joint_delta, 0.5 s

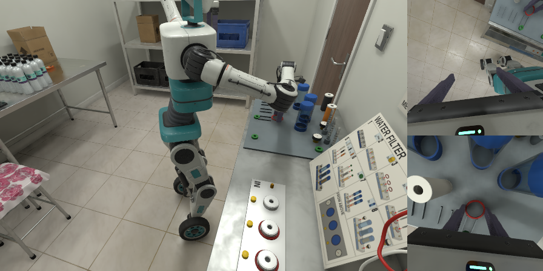R joints 68 26 -78 89 -109 92 77, 483 -104 33, 0 0 -100, -28 -96 0, 59. L joints 22 126 21 127 -35 99 -138, 224 298 377, 0 0 -100, 0 -100 0, 128. Torso joints 385. Base. Camera -80 -976 633, 15 79 -59, 98 -20 -3

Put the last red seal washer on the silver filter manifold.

R506662540673552541506490 B500500500
